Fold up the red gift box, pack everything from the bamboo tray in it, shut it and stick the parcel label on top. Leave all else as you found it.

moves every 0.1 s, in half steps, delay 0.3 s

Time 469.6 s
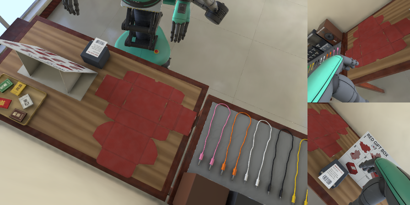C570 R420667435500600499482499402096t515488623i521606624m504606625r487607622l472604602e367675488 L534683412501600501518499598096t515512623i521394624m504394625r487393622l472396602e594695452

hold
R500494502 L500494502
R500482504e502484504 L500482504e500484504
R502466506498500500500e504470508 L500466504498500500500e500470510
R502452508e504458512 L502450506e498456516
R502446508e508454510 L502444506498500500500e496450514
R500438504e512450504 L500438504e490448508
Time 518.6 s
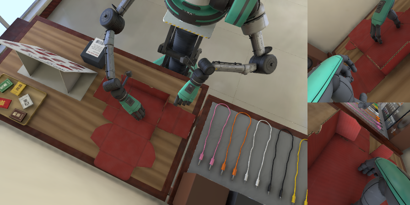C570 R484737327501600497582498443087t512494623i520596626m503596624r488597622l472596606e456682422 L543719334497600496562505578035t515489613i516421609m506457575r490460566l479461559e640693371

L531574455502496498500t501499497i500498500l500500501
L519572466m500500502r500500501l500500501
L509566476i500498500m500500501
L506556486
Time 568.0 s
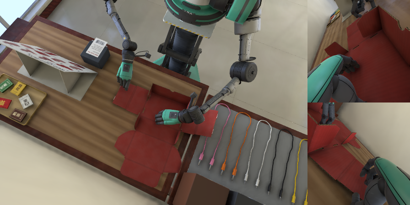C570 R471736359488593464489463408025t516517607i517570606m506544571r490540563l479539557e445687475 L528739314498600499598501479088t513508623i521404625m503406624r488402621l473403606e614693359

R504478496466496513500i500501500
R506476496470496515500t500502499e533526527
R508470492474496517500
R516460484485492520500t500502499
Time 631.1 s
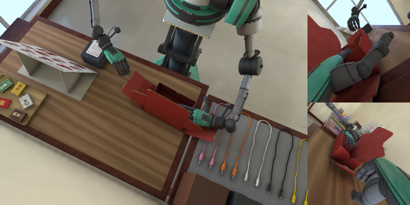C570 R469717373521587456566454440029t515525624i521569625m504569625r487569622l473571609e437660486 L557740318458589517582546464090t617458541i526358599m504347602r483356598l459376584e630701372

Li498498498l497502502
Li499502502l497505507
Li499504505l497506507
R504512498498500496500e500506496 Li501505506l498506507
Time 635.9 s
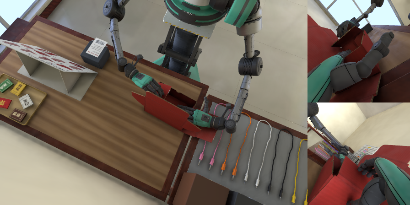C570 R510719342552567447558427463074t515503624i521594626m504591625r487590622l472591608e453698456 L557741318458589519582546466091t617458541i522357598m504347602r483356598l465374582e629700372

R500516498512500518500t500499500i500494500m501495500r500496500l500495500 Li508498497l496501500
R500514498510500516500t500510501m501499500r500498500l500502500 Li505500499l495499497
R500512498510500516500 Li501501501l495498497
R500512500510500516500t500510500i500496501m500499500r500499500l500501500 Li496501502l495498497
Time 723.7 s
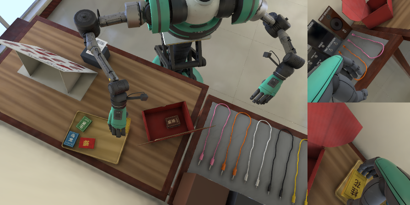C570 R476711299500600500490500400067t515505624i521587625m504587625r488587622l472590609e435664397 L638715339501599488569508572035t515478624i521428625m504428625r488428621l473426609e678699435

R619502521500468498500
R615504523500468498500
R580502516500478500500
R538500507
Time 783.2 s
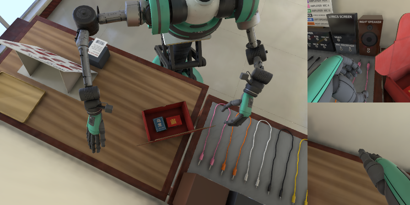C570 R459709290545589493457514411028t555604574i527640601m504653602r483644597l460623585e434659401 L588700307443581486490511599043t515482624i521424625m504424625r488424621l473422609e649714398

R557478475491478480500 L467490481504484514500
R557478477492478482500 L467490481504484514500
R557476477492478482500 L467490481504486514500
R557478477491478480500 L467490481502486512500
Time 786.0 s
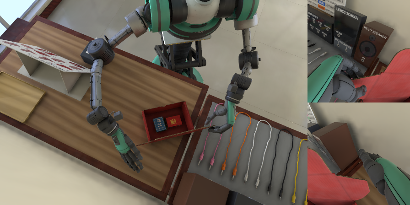C570 R495694276575565508506505400027t555604574i526639602m504653602r483644597l460623585e447682378 L568694294429565472459495591015t516470624i521439625m504441625r488442622l472437610e635710386

Lt500496500i500505500m500504500r500499500l500506500
Lt500496500i500505500r500498500
Li500505500m500500499
Lt500496499i500501499m500502499r500501500l500504500
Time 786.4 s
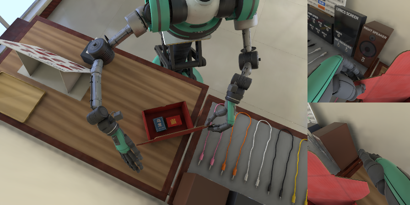C570 R495694276575565508506505400028t555604574i526640601m504653602r483644597l460623585e447682378 L568694294429565472459495591004t515465624i521444625m504447626r488445621l472444610e635710386

Lt501492497i499503498m501504498
Lt501488496i499504497m501506498r500502499
hold
Lt501489496i500505498m500506497l500501499
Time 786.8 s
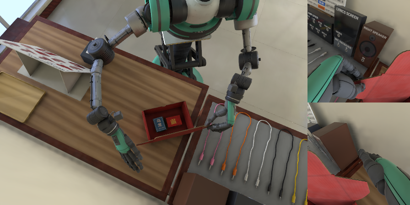C570 R495694276575565508506505400028t555604574i526640601m504653602r483644597l460623585e447682378 L568694294429565472459495591001t515463625i521448626m504447626r488444622l472448610e635710386

L500498502
Lm500506497
hold
R498498502
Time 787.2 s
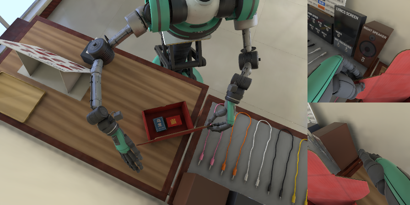C570 R495694276575565508506505400028t555604574i526640601m504653602r483644597l460623585e447682378 L568694294429565472460495591000t515462624i521448625m504448626r487445621l472451609e635710386

hold
hold
hold
hold
hold
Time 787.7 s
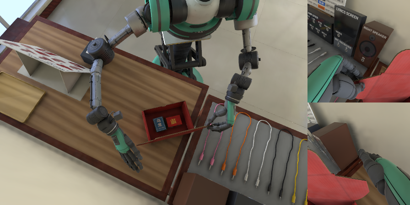C570 R495694276575565508506505400028t555604574i526641601m504653602r483644597l460623585e447682378 L568694294429565472460495591000t515462624i521448625m504448625r487445621l472451609e635710386

R500498500 L500496500
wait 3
R500498518498516500500 L492498516500484500500e498502502
R501498536496532500500 L481496533498468498500e500498500
R503496550496542502500 L473496543496458498500e494494492
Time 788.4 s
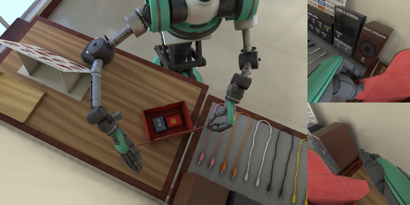C570 R495694276575565508506505400028t555604574i526641601m504653602r483644597l460623585e447682378 L568694294429565472460495591000t515462624i521448625m504448625r487445621l472451609e635710386

R509496548496542502500i500499500 L471496539496458498500e488486482
R515500542498542500500i500503496 L469500531498458500500e469488479
R519500536498540500500 L467500523500458500500e449490477
R523502533498540500500 L464500519500456500500i500503499m501507497e433492478
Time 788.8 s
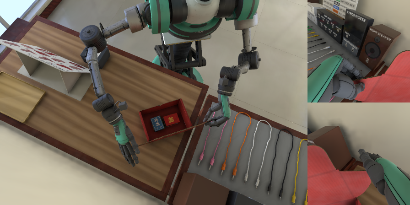C570 R495694282575566490485503401028t555604574i526641601m504653602r483644597l460623585e439675389 L564693299437565457441497581000t515462624i521449625m504448625r487445621l472451609e635710386

R525500531498540498500 L462500517498456498500
R527502529496540498500 L462500515496458498500
R525504527496536498500 L462504517496464500500e437480480
R521510529494530498500i500501498m501499501 L465510521494470500500e459474479
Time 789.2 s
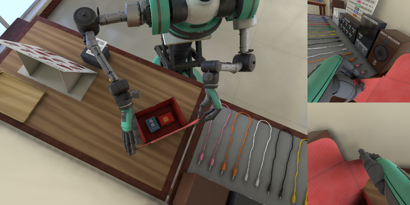C570 R499694288569566469458501409028t555604574i526641600m504653602r483644597l460623585e434660399 L559694303453565440421498561000t514462624i521449625m504448626r487444621l472451609e626708382

R515518534492522496500i500501498 L467516527492476498500e476476483
R505526540488514494500m503497504 L473526533490486498500e490488492
R493530540486508494500i500500499m501499501 L481536536488492496500e496512508
R489534538486504496500 L489546536488496496500
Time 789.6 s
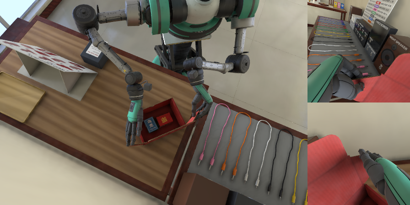C570 R503695293560563451438498422029t555604574i527642599m504655600r483644597l460623585e434658401 L553694306469562428409501541000t515461623i521448625m504447626r487444621l472451609e615704378

R489538532486500496500i500500499m499500500 L491554534488498496500
R489540528486500496500i500501499 L495554530488498496500
R489540526488500496500i500504495 L497552526488498496500e509532524
R491534520490500496500e494520514 L499546520490500498500e505534526
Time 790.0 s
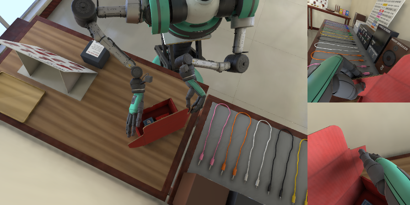C570 R502701301559556442434492426027t555604574i527640602m505653602r483644597l460623585e434653405 L550699314474555421407507536000t517462624i521449625m504447626r487444621l472451609e614705378

R492528514492500496500e492536518 L496544516494500498500t498489497i499502500r501503499e501532528
R494522510492500498500e493546522 L496538514496500498500e499528526
R496520510494500498500e494540518 L494534514496500498500e499524522
R498514506e496526512 Lt498492497i500506497e500518514
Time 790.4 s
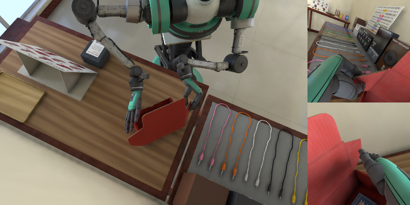C570 R500708306560550438434488426028t555604574i526641601m504653602r483644597l460623585e434653408 L550706318475548416407512535000t517461624i521448625m504446626r487443622l472451609e616710382

R500508502 Lt498493497m500510495r499499500
R500502500500500500500 L498514500
hold
Lt497493497i499505498
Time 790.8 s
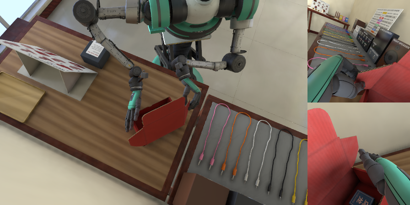C570 R499711308561547436433486427028t555604574i526641601m504653602r483644597l460623585e432660411 L549709320476545414407514534000t517460623i521446626m504445627r488446621l472451609e616714386

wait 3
R498502498
Lt498493498m502511495
hold
hold
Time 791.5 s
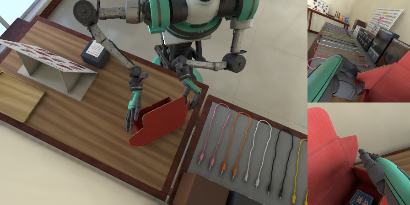C570 R499711308561547436433486427028t555604574i526641601m504653602r483644597l460623585e432661411 L550709320476545414407514534000t516460623i521447625m503446626r487445621l472451609e616715386

hold
Lt498495498i500503499m500507496
Lt500499500i500501500m500502500e496508508
Lt500501500i500499500m500499500r500499500l500499500
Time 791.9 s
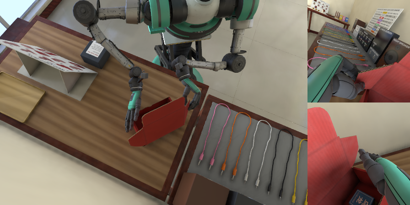C570 R499712307561547436433486427028t555604574i526641601m504653602r483644597l460623585e432661411 L549710320476545414407514534000t516461623i521447625m505446626r487445621l472451609e616715386

Lt500502500i500499500m500499500r500498500l500498500
L500502500t500502500i500498500m500498500r500497500l500497500
Lt500503500i500498499m500497500r500497500l500497500
Lt500507500i500492499m500491499r500493500l499492500
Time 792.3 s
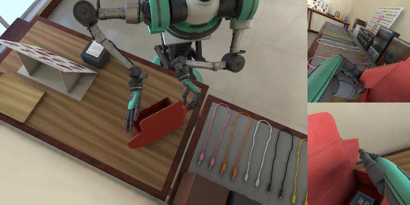C570 R499712307561547436433486427028t555604574i526641601m504653602r483644597l460623585e432661411 L549711320475546415407514534001t516461624i522445626m505445627r487445621l472451609e616716387

Lt500513501i500486499m500487499r500489501l499484501
Lt500518501i500479499m499483499r500486501l500482501
Lt500518500i499477498m499484499r500484501l500482501
Lt499511500i499488500m499490500l500487500
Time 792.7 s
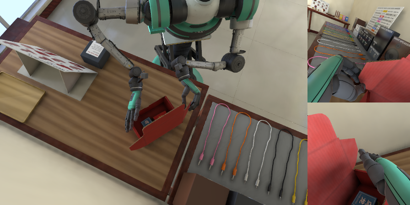C570 R499712307561547436433486427028t555604574i526641600m504653602r483644597l460623585e432661411 L549711320475546415407514534012t516466624i522439625m505439626r487439621l472444609e616716387

Li499499501l500490499
hold
Li500504501
Le496506506
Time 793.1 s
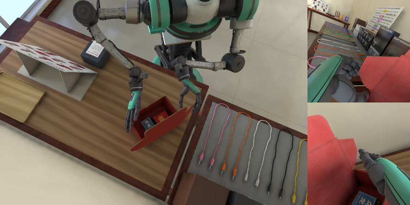C570 R499712307561547436433486427028t555604574i526641600m504653602r483644597l460623585e432661411 L549711320475547415407514534051t515485624i521416624m504422625r487422622l472423610e616716387

hold
R500498500 Le492510512
hold
hold
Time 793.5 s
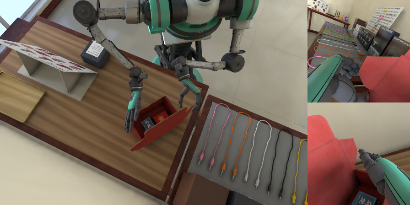C570 R499712307561547436433486427028t555604574i526641600m504653602r483644597l460623585e432661411 L549711320475547415407514534050t515486624i521421625m504421626r487421622l472419609e615716387

L500498500
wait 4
R502498502
hold
hold
hold
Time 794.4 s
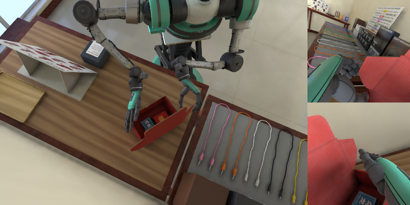C570 R499712307561547436433486427028t555604574i526641600m504653602r483644597l460623585e432661411 L549711320475547415407514534049t515486624i521421626m504421626r487421622l472419609e615717389

R484512516e497512528 L495500536t500496500i500504500m500504500r500504500l500505500e491520522
R471524531e497522554 L490500570t500495500i500505500m500505500r500505500l500506500e485532536
R461528541498498502500e498528572 L488498588t500495500i500505500m500505500r500505500l500506500e487528534
R463526541496496504500e502522570 L490496578502502498500t500495500i500506500m500505500r500506500l500506500
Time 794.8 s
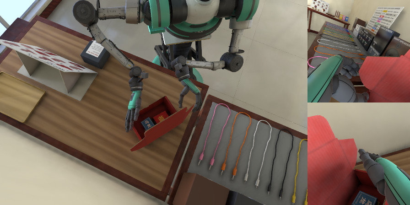C570 R499711308561547436433486427028t555604574i526641600m504653602r483644597l460623585e432660411 L549711320475546415407514534049t515486624i521421626m504421626r487421622l472419609e615717389

R469514535494492510500e506512564 L497496556506506496500t500496500i500506500m500505500r500506500l500506500
R477502527492488516500e507506556 L505496536510512496500t500496500i500506500m500505500r500506500l500506500
R484484516491484522500e507504552 L514492516512516494500t500496500i500506500m500505500r500506500l500506500
R490472508489482524500e509510544 L518492504514518494500t500495500i500506500m500505500r500506500l500505500
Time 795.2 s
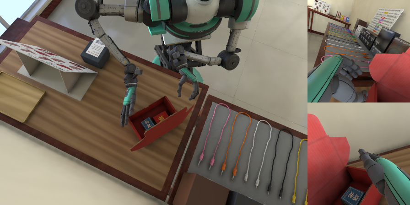C570 R492717315561547436435483426028t555604574i526641600m504653602r483644597l460623585e432665423 L547711336475548416408514536036t515480624i521428626m504428626r487428622l472427609e613722395

R494464504487480528500e509512542 L522490493514520492500t500495500i500506500m500506500r500506500l500505500
R496460502485478528500e509512538 L524492487516520492500t500495500i500506500m500506500r500506500l500505500
R498456500485478530500e509514536 L524490485516520492500t500495500i500506500m500506500r500506500l500505500
R498456502485478528500 L524490485516520492500t500495500i500506500m500506500r500506500l500505500
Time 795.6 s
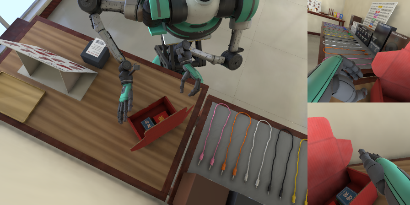C570 R489714318560552439447469421028t555604574i526641600m504653602r483644597l460623585e434666434 L549710339468556423413514547025t515475625i521436626m504434626r487436622l472434609e617722395

R500456504485478528500 L522490487516522492500t500495500i500506500m500506500r500506500l500505500
R500454504485478528500 L522488485516522494500t500495500i500506500m500506500r500506500l500505500
R504454506485478530500 L522490487516522494500t500495500i500506500m500506500r500505499l500505500
R504454506483480528500 L524490487516522492500t500494500m500505500l500504500
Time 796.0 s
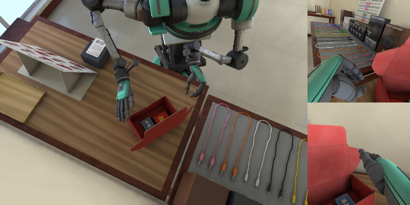C570 R488706319557558442468451419028t555604574i526641600m504653602r483644597l460623585e435669440 L554708337461566435421513560011t515469625i521443626m504442626r487443622l472441609e624721395

R506454508483480528500 L524490487516520492500t500494499
R506456508485478528500 L522490485516520492500t500494500
R508456510485478530500 L522490485516522492500t500497499i500502499m500501499
R510456508485478528500 L522490485516522492500t501494498i500504498m500502499
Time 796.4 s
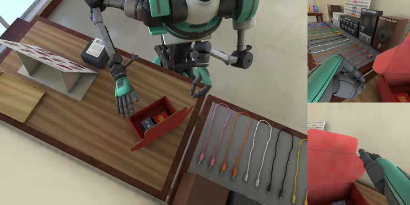C570 R489697320553563443491438422028t555604574i526641600m504653602r483644597l460623585e437669444 L558707335456574450432509573000t515463625i521449626m504449626r487449621l472446609e631720394

R516456504485482524500 L518492482514522492500t501491497i500506498m500502499
R524458495484484518500 L509496478514522492500t501487495i499507497m500503498
R541460479482490506500 L499504470512526490500
R557462461478494497500 L487510462510530488500
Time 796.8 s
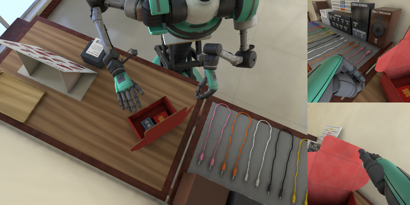C570 R490688322548568444516431430028t555604574i526641600m504653602r483644597l460623585e438672446 L562705333454582465444504583000t515459624i521449625m504450625r487449621l472447609e635717393

R579468448478500487500 L479516453506532486500
R593468444477504481500 L471518449504532488500
R607472449477504479500 L469520447504534488500
R605472459477504479500 L469520449504532488500
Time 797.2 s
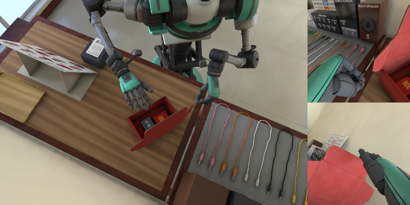C570 R499680317549562438523423441028t555604574i526641600m504653602r483644597l460623585e435672438 L561706327455587481461500592000t514457623i521449626m504451624r487449621l472447609e636714390

R569482478484504484500 L479512467502522492500
R528492493
R502498502 Ll500501500
Lt502494498i500506498m500501500
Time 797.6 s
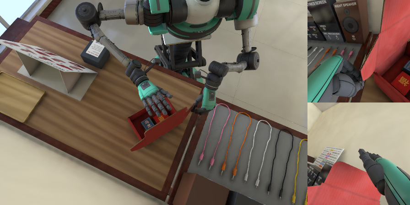C570 R519674307555545429510413452028t555604574i526641600m504653602r483644597l460623585e432669416 L555711317460591493482500598000t514457623i521449625m504451624r487449621l472447609e633710385

Lt501497499m500502500r500502500
Li500507498r500504500l500504500
hold
R500500498i500501499 L498502500
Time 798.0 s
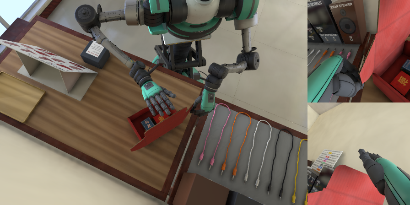C570 R521673307555542428508412454028t555604574i526641600m504653602r483644597l460623585e432668411 L555711317460591493484500599000t515457623i521448626m504451625r487449621l472448609e633709384

Li499506498
Lt501493498i499506498
Ri500501498 Lt501492497i499507497m501502499
L500500500t502490497i499507497
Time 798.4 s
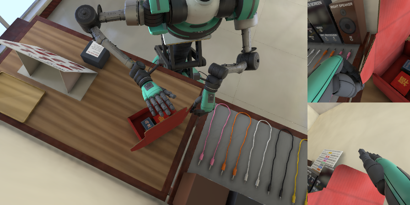C570 R521674306555543428508412454028t555604574i526642600m504653602r483644597l460623585e432668411 L555711316460591493484500599000t514459624i522450626m504452625r487453621l472451609e633709384

Lt502489496i499508497m501503499
R502506502i500500499 L492506486t502488496i499509497
R506518502502502500500 L479520465
R512528500504502502500i500501499 L471532451t501493498i499504498m500500499r500496500l500496500
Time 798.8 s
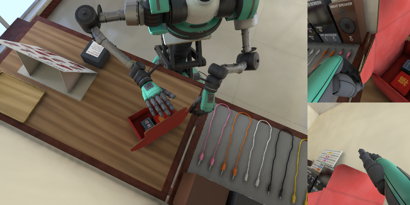C570 R521674306555543428508412454028t555604574i526641600m504653602r483644597l460623585e432668411 L555711316460591493484500599000t514458624i521450625m504452625r487453621l472451609e633709385

R518528498i501504495 L475536457t501496499i499502499m500499499
R524522497504500500500 L483536472500502500500t501493498i499504498m500500499e488498496
R528516499 L492536486t502491497i499506498m500502499e498504502
R524510499502500500500i500503496 L498528496t502490496i499507497e502506504
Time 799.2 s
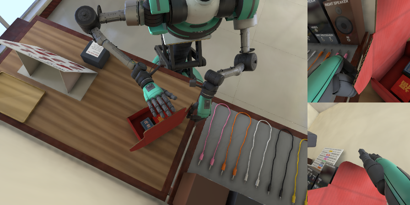C570 R522678306554544428508412452027t555604574i526639602m504653602r483644597l460623585e433668409 L551716310460591494484500599000t514458624i522450626m505451625r487451621l472450609e629709383

L500516500t502489496i499508497
R504500500
hold
R500500502
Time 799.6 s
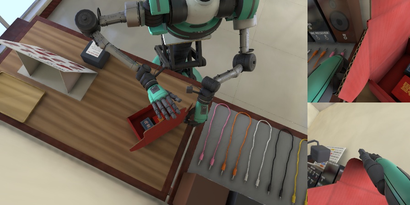C570 R527681306554545429508413451028t555604574i526640601m504653602r483644597l460623585e433667404 L549722307460591494485499599000t515457623i521449626m504450625r487449621l472448609e628709383

hold
hold
R500498502
hold
R500498502
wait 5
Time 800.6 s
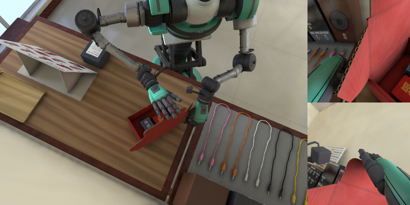C570 R527681306554545429508413451028t555604574i526641601m504653602r483644597l460623585e433667403 L549722307460591494485500599000t515456623i522449626m504450625r487449621l472448609e628709383

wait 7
R500498500
hold
hold
hold
R500502510486500498500
R501504522472500497500
R503506534464500495500
R505504534464500495500
R505506526464500495500
R504510514464498495500
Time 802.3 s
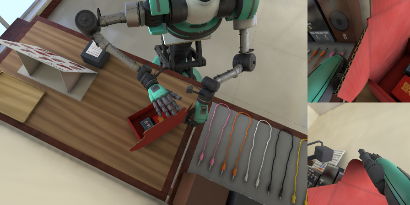C570 R527681307554541426507411456028t555604574i526641601m504653602r483644597l460623585e433667403 L549722307460591494485500599000t515456623i522449626m504450625r487449621l472448609e628709383

R504516504468498495500
R502524500472498495500
R502532502480500497500
R500540506488500498500
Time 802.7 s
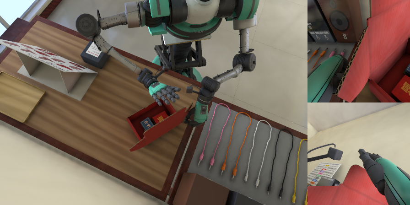C570 R528681313555517418504402482028t555604574i526641600m504653602r483644597l460623585e435668399 L549722307460591494485500599000t515456623i522449626m504450625r487449621l472448609e628709383

R500546508
R498546508502500500500e510518486
R500532506
hold
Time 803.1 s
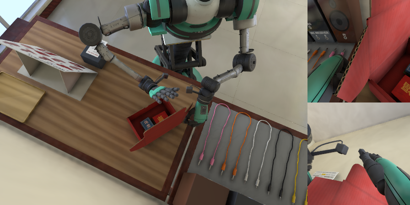C570 R528687313556503417501400497028t555604574i526641600m504653602r483644597l460623585e438669390 L549722307460591494485500599000t515456623i522449626m504450625r487449621l472448609e628709383

hold
hold
hold
hold
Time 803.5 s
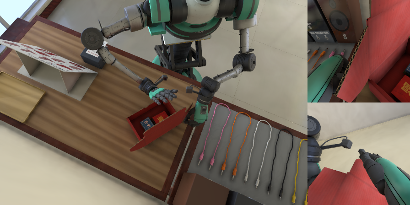C570 R528693314556503417501400497028t555604574i526641600m504653602r483644597l460623585e439671388 L549722307460591494485500599000t515456623i522449626m504450625r487449621l472448609e628709383

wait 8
R490492514502500500500
R473480543508502502500
R465472549516506504500
R469476531520512507500
R482486490522516509500
R493496454524520511500
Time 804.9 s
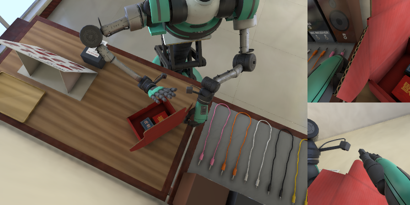C570 R526692317555506417501400494028t555604574i526641600m504653602r483644597l460623585e437670393 L549722307460591494485500599000t515456623i522449626m504450625r487449621l472448609e628709383

R502494428526522511500
R510486420526524513500
R520466423526524513500
R528448429528524513500
